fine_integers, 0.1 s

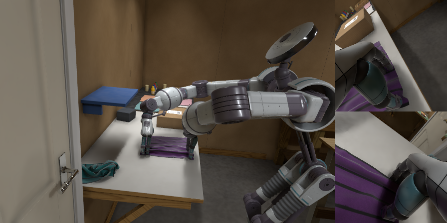R 795 -13 860, 0 0 -100, 1 100 0, 69, tips 22 15 153, 30 103 155, 6 107 154. L 540 -14 861, 0 0 -100, 1 100 0, 73, tips 21 -13 154, 30 -106 155, 6 -107 155. Base. Camera 635 1225 1509, 4 -95 -32, -100 -7 7
79455,-1250,86017,100,31397,0,6905,2167,1536,15338,2963,10251,15462,593,10710,15388,53984,-1420,86053,204,31366,-3,7327,2146,-1284,15379,2957,-10645,15527,568,-10656,15456,0,0,0

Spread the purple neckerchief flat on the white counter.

79505,-1296,85776,86,31408,5,6732,2177,1568,15337,2969,10250,15466,593,10510,15488,54071,-1360,85846,187,31376,33,7417,2146,-1084,15378,2961,-10538,15534,563,-10627,15462,-4,14,2
